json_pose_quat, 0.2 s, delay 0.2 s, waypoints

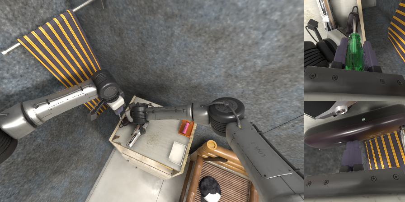R 588 31 53, 53 24 -82, -41 91 0, 0. L 544 90 196, 0 0 -100, 83 56 0, 28. Base. Head -10 60. Camera 226 -12 767, 49 -9 -87, -17 -98 0
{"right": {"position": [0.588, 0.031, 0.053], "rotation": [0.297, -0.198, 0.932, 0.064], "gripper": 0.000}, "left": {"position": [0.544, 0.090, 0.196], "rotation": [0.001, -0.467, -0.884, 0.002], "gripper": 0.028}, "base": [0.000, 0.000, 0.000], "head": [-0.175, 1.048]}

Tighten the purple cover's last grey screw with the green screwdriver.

{"right": {"position": [0.587, 0.030, 0.050], "rotation": [0.295, -0.198, 0.933, 0.063]}, "left": {"rotation": [0.001, 0.004, -1.000, 0.003], "gripper": 0.000}, "head": [-0.169, 1.046]}
